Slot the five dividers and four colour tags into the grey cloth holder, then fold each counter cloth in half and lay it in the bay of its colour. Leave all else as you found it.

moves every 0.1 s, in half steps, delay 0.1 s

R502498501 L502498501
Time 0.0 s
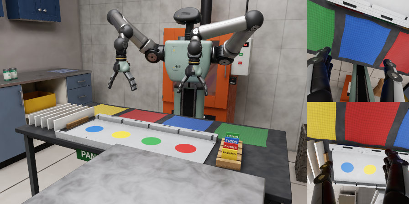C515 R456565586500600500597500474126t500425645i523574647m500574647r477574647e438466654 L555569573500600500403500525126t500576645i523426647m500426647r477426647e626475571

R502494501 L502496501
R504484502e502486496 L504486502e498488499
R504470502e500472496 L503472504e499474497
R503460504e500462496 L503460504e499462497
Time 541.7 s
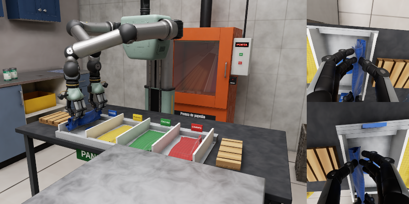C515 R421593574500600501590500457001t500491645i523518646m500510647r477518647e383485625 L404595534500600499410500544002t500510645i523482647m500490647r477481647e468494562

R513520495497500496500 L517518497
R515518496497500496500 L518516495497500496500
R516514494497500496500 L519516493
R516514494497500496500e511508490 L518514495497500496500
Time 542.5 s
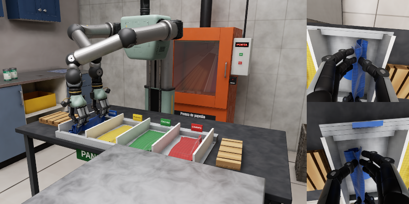C515 R426601571505600497590494457001t500491645i523518646m500510647r477518647e385491623 L410603531504600496410506544002t500510645i523482647m500490647r477481647e468498562

R519510493499500497500e512516493 L520508496499500497500
R519508493499500497500 L521508493
R519504493 L521506493498500499500
R519506493498500499500 L522506495
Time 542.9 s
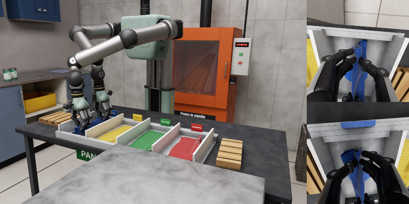C515 R430603569507600496590492457001t500491645i523518646m500510647r477518647e387493622 L414605529506600496410508543002t500510645i523482647m500490647r477481647e469500561

R519506493499500497500 L520504494498500499500
R518506495 L518504495
R511502496 L512502499
hold
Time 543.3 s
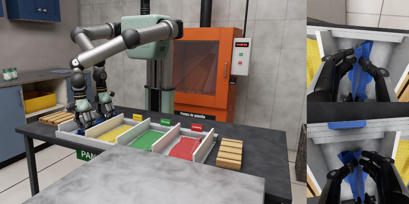C515 R434605567509600496590490457001t500491645i523518646m500510647r477518647e390495620 L418607527507600495410509543002t500510645i523482647m500490647r477481647e473499558

R501498503
hold
hold
R499496502 L500494504
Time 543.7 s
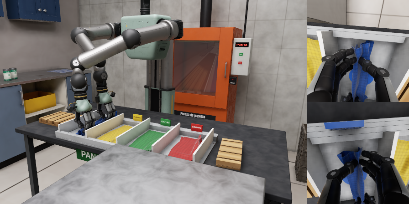C515 R435605567509600496590490457001t500491645i523518646m500510647r477518647e390495620 L418607527507600495410509543002t500510645i523482647m500490647r477481647e473499558

R498494504 L500492504
R498494504 L500492504
R496496505 L499492506
R493500505 L495496506
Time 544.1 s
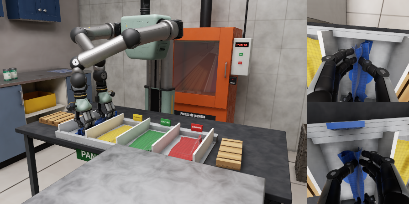C515 R434605567509600496590490457001t500491645i523518646m500510647r477518647e390495621 L418606527507600495410509543002t500510645i523482647m500490647r477481647e473499558

R492504507 L492502507
R492508507 L494508508
R490508506 L493508510
R493508505 L495508506
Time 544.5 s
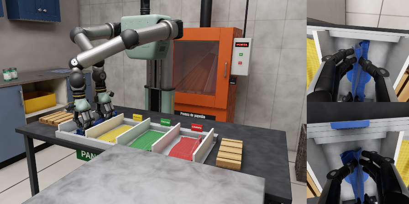C515 R432606568509600496590490457001t500491645i523518646m500510647r477518647e389495621 L416607528507600495410509543002t500510645i523482647m500490647r477481647e470500560

R496508505499500502500 L497508505
R496510505501500503500 L499508506501500503500
R498510504501500503500 L500508504
hold
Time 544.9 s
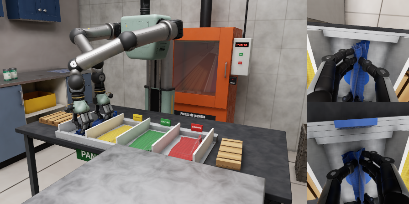C515 R431608569508600496590491457001t500491645i523518646m500510647r477518647e388496622 L414609529506600495410508543002t500510645i523482647m500490647r477481647e469502563

R501500503 L503500504
hold
hold
hold
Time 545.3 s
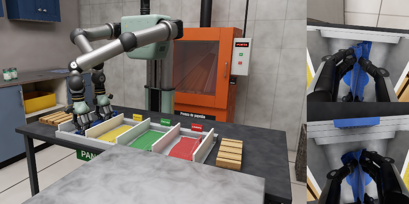C515 R431609569507600496590492457001t500491645i523518646m500510647r477518647e389497622 L414610529506600495410508543002t500510645i523482647m500490647r477481647e468503563

R501502503501500503500 L503500504501500503500
R501506503503500504500 L503504504
R501508503503500504500 L503506504501500503500
R498506504502500505500 L503508504501500503500
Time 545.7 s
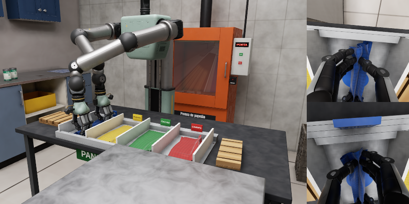C515 R430610569505600498590494457001t500491645i523518646m500510647r477518647e390498621 L413611529505600496410506543002t500510645i523482647m500490647r477481647e469504563

R498506504 L503506504501500503500
R501506503501500503500 L503506504501500503500
hold
hold
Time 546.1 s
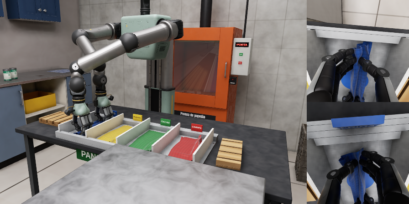C515 R430611569503600498590497457001t500491644i523518646m500510647r477518647e392498620 L413612529503600497410504543002t500510645i523482647m500490647r477481647e470504562

hold
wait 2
Rt500492500i500506500m500504499r500506500
Ri500510502m500506500r500510502
Rt500492500i500510502m500506501r500510502
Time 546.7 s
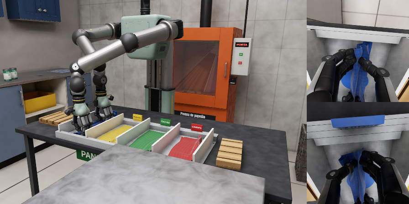C515 R430611569503600498590497457004t500490644i523521646m500511646r477521647e392498620 L413612529503600497410504543002t500510645i523482647m500490647r477481647e470504562

Rt500490501i500510502m500508502r500510502
Ri500510501m500508501r500510501
Ri500510501m500507501r500509501
Ri500510501m500507501r500509500
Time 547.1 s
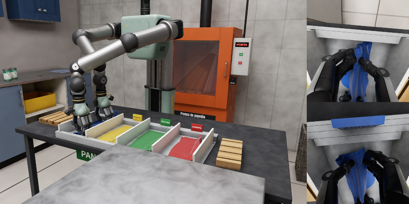C515 R430611569503600499590497457021t500482644i523532649m500520648r477533649e392498620 L413612529503600497410504543002t500510645i523482647m500490647r477481647e470504562

Ri500509500m500507501r500509500
Ri500508500m500507500r500508499
Ri500508499m500507500r500507499
Ri500507499m500507500r500506499
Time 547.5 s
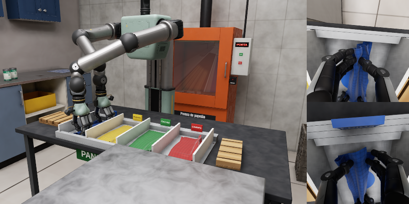C515 R430611569503600499590497457029t500480644i523542649m500528648r477543649e392498620 L413612529503600497410504543002t500510645i523482647m500490647r477481647e470504562

Ri500507499m500507500r500507499
Ri500507499m500507500r500507499
Ri500507499m500507500r500506498
Ri500505499m500507500r500504499
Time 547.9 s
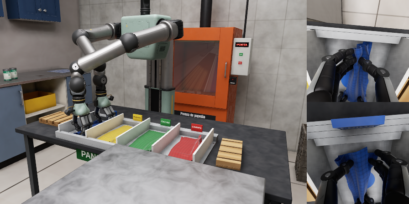C515 R430611569503600499590497457037t500480644i523550648m500535648r477551648e392498620 L413612529503600497410504543002t500510645i523482647m500490647r477481647e470504562

Rm500507499 Lt500501500i500497500m500500499r500497500
R500500500500500500500m500506499 Lt500507499i500494500m500496499r500493500
Rm500506499 Li500490502m500494501r500490502
Rm500505499 Lt500508500i500490502m500493502r500490502
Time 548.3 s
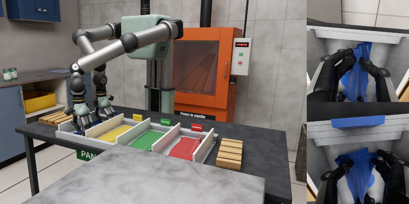C515 R430611569503600499590497457045t500480644i523554647m500543647r477554647e392498620 L413613529503600497410504543006t500512644i523478647m500489646r477477647e470504562

Lt500510501i500490502m500492502r500490501
Lt500511501i500490501m500493501r500490501
Rm500501500 Li500490501m500493501r500490501
Li500491501m500493501r500491500
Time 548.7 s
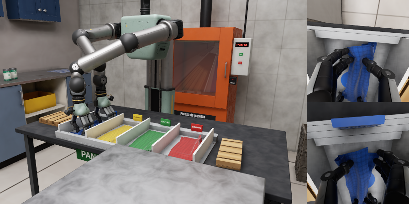C515 R430611569503600499590497457049t500480644i523554647m500547647r477554647e392498620 L413612529503600496410504543022t500521644i523469649m500481647r477465649e470504562

Li500491500m500493501r500492499
Li500492500m500493501r500493499
Li500492500m500493501r500493499
Li500493499m500492501r500492499
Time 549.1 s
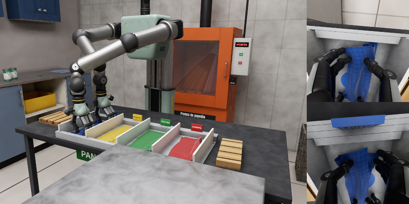C515 R430611569503600499590497457049t500480644i523554647m500547647r477554647e392498620 L413612529503600496410504543031t500524644i523460649m500476648r477455648e470504562

Li500493499r500493499
Li500493499m500492500r500494499
Li500493499m500492500
Li500493498m500492500
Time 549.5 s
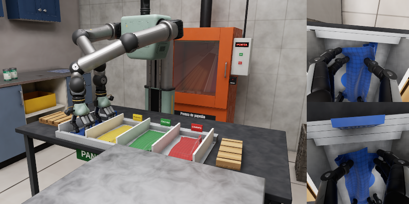C515 R430611569503600499590497457049t500480644i523554647m500547647r477554647e392498620 L413612529503600497410504543037t500524644i523452648m500470648r477448647e470504562

Lm500492500
Lm500492500
Li500499500m500492500
Lm500492500
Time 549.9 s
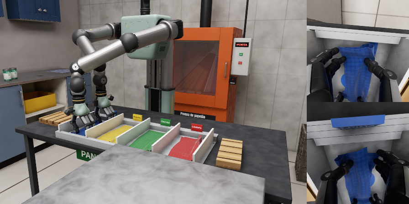C515 R430611569503600499590497457049t500480644i523554647m500547647r477554647e392498620 L413613529503600497410504543045t500524644i523446646m500461647r477446647e470504562

Lm500492500
Lm500494499
hold
hold
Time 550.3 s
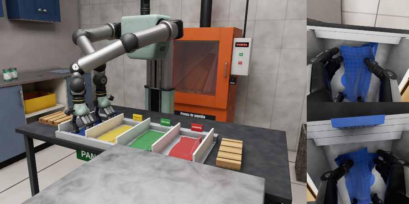C515 R430611569503600499590497457049t500480644i523554647m500547647r477554647e392498620 L413613529503600497410504543053t500524644i523446647m500454647r477446647e470504562

hold
R501500503502500505500 L505500503505500504500
R502498501504500511500 L505498503507500508500
R504496500505500513500 L508496502508500511500
R504494500505500513500 L506494501507500512500
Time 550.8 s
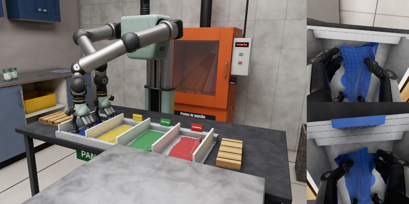C515 R430611569499600500590501457049t500480644i523554647m500547647r477554647e395498618 L413613529500600500410500543054t500525644i523446647m500453647r477446647e473504559

R504494502505500513500 L504492502507500512500e529510476
R503496504505500513500 L504494502508502511500r500499499e523510484
R504496506 L503496499
R505500509 L499498497r500499500
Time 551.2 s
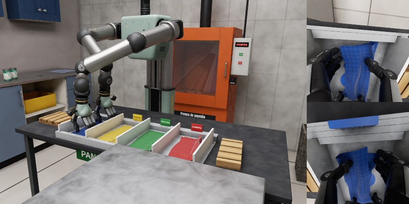C515 R430610569489599503590511457050t500479645i523554647m500547647r477554647e401497615 L414612529491599505410490543055t500525645i523446647m500453647r477446647e480504553

R504500511 L497500496
R504500511 L499500497
R506500510i500501499 L499500497
R506500510 L500500496502500501500
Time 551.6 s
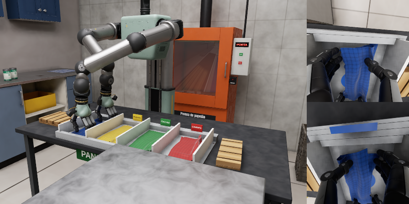C515 R431610570488599504589512457050t500479645i523554647m500547647r477554647e402497615 L413612527491599506411489543055t500525645i523446647m500453647r477445647e479504554

R506500510 L500500496
R505500509 L500500496
R501500507i500500501
Ri500499501
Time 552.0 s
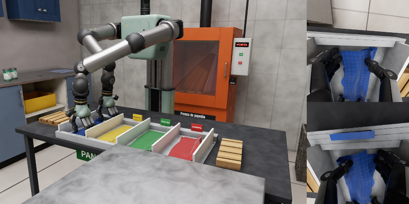C515 R432610572488599504589512457050t500479645i523555646m500547647r477554647e401497615 L413612526491599506410489543055t500525645i523446646m500453647r477445647e477504555

Li500500501
hold
Ri500498500
Ri500497500 L503496504
L503492504
R501500503 L505490507504500500500i500500499
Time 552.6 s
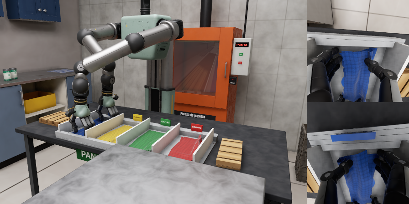C515 R432610572488599504589512457051t500479645i523554646m500547647r477554647e401497615 L413611526491599506410489543055t500525645i523446647m500453647r477445647e477504555

Ri500499501 L509490513508500497500
Ri500501500 L511492514509500495500
Ri500502500 L510494516509500495500
Ri500504500
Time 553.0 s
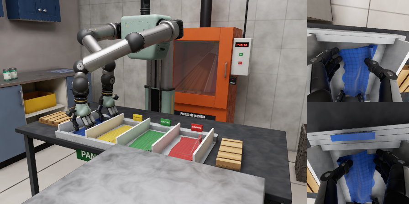C515 R432610572488599504589512457050t500479645i523553647m500547647r477554647e401497615 L414610527492599511410488543055t500525645i523446646m500453647r477445647e477504556

Ri500505500
Ri500506500
hold
Ri500504499 Li500507500m500493500
Ri500502499
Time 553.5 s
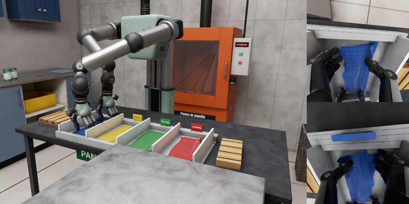C515 R432610572488599504589512457051t500479645i523556647m500547647r477554647e401497615 L414610528493599513410488542055t500525645i523446646m500453647r477445647e476504556

Ri500499499
Ri500497500
Ri500497500
hold
hold
Ri500500501
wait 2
Ri500499500 L503500504
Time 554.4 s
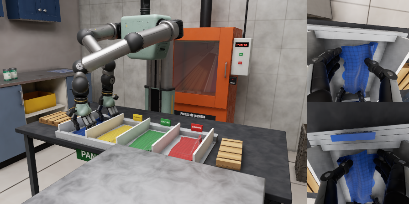C515 R432610572488599504589512457050t500479645i523554647m500547647r477554647e401497615 L415610528493599513410488542062t500525645i523452646m500446647r477445647e476504556

L503504504
L504506506
L504506506
hold
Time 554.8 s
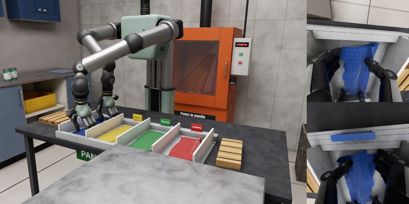C515 R432610572488599504589512457050t500479645i523554646m500547647r477554647e401497615 L415611529493599513410488542062t500525645i523452646m500446647r477445647e476505557

hold
Li500500501
Ri500499501
hold
L501500503i500500501
L502502501
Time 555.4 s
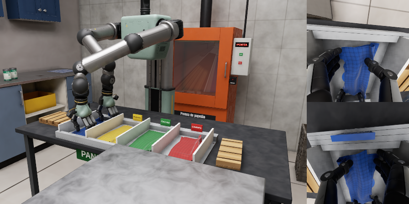C515 R432610572488599504589512457050t500479645i523554647m500547647r477554647e401497615 L415611529493599513410489542062t500525645i523452647m500446647r477445647e475505557

L501502498
Ri500500499 L501502498
L500502496
L500502496
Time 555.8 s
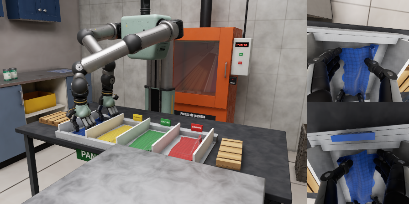C515 R432610572488599504589512457050t500479645i523554647m500547647r477554647e401497615 L414611528494599513410489542062t500525645i523453647m500446647r477445647e474506559

L500502496
L502502496
L502502496
L500502496
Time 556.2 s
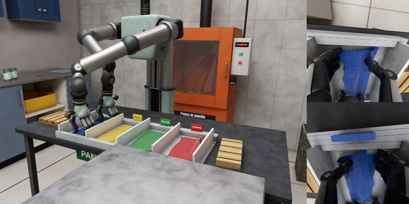C515 R432610572488599504589512457050t500479645i523554646m500547647r477554647e401497615 L413611526494599513410489542062t500525645i523453647m500446647r477445647e471507562

hold
hold
hold
L505496503
L505492504
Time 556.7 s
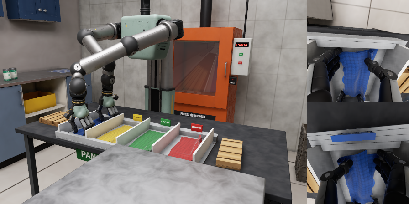C515 R432610572488599504589512457050t500479645i523554646m500547647r477554647e401497615 L413611525494599513410489542062t500525645i523453647m500446647r477445647e469508564

L510492511
L513492520e519496478
Re509496495 L513492524e522500477
L512494526e525496476
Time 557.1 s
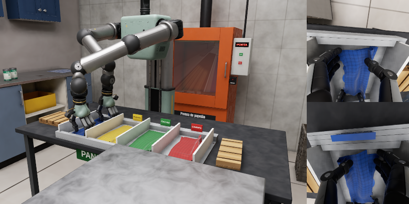C515 R432610572488599504590512457050t500479645i523554646m500547647r477554647e401497615 L414610526493599513410488542062t500525645i523452648m500446647r477445647e473506560

L513494524
L512494521
L508496515
hold
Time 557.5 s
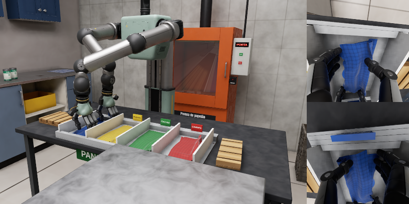C515 R432610572488599504589512457050t500479645i523554646m500547647r477554647e401496615 L416609531493599513410488542062t500525645i523452648m500446647r477445647e480505554

hold
hold
L507496508499500497500
L513494511498500495500
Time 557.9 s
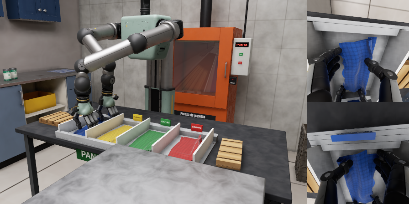C515 R432610572488599504589512457050t500479645i523554646m500547647r477554647e401496615 L416609531493599513410488542062t500525645i523452648m500446647r477445647e480505553

L512498512497500496500
L508504511
L505506509
L502506505
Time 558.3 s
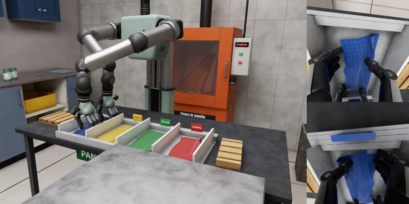C515 R432610572488599504589512457050t500479645i523554646m500547647r477554647e401496615 L418610533496599512410491542062t500525645i523452648m500446647r477445647e482504552

L501506503
L501506503
hold
hold
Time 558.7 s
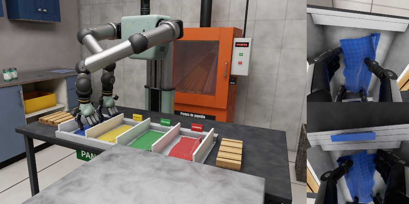C515 R432610572488599504589512457050t500479645i523554646m500547647r477554647e401496615 L418611533496599512410491542062t500525645i523452647m500446647r477445647e481505553

L500500500
L498500495
L497500492
L497500492
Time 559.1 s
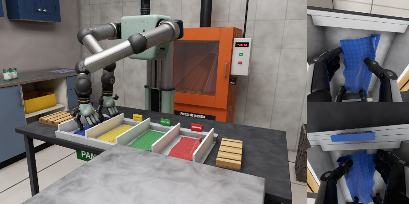C515 R432610572488599504589512457050t500479645i523554646m500547647r477554647e401496615 L418611532496599512410491542062t500525645i523453647m500446647r477445647e480505554

L497500492
L497500492
L497500492
L498500495
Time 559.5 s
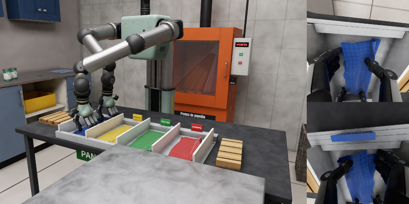C515 R432610572488599504589512457050t500479645i523554646m500547647r477554647e401496615 L416611530496599512410491542062t500525645i523453647m500446647r477445647e476506557

L499502493
L499502493
L499502493
L498500495
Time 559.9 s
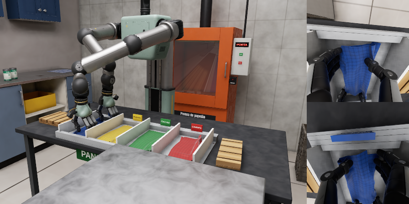C515 R432610572488599504589512457050t500479645i523554646m500547647r477554647e401496615 L416611528496599512410491542062t500525645i523453647m500446647r477445647e473507559

hold
hold
hold
Rm500507500
hold
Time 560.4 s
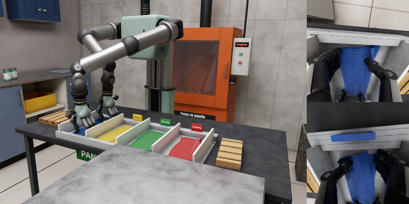C515 R432610572488599504589512457050t500479645i523554646m500547647r477554647e401496615 L415611527496599512410491542062t500525645i523453647m500446647r477445647e471508562

Rm500507500
Rm500506500
Rm500505500
Rm500505500
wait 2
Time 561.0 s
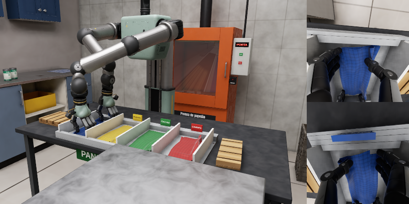C515 R432610572488599504589512457058t500479645i523554646m500555647r477554647e401496615 L415611527496599512410491542062t500525645i523453647m500446647r477445647e471508562

hold
Li500493500
Li500490499
hold
Li500490499
Li500492499
Li500495500
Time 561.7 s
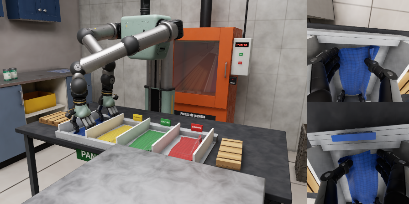C515 R432610572488599504589512457058t500479645i523554646m500555647r477554647e401496615 L415611526496599512410491543062t500525645i523444646m500446647r477445647e471508562

Li500499501
Li500504502
Li500506502
Li500509501
Li500510501
hold
